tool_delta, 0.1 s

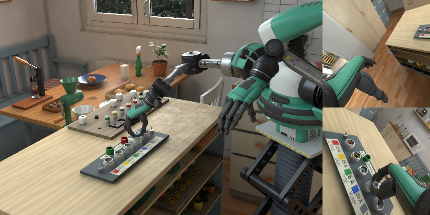R -113 679 1393, -1 100 6, -100 -1 -4, 18, tips 16 29 125, 24 61 126, 6 63 125, -10 43 56, -22 42 51. L 205 449 974, 0 100 0, 87 0 50, 96, tips 15 12 123, 21 -106 124, 4 -106 125, -13 -107 122, -28 -104 102. Base. Camera 747, -1 38 93, 100 2 0

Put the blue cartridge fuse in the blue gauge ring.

R500500500500500500508t500494500i500507500m500506500r500499501l500500501 L500500500 B500500500
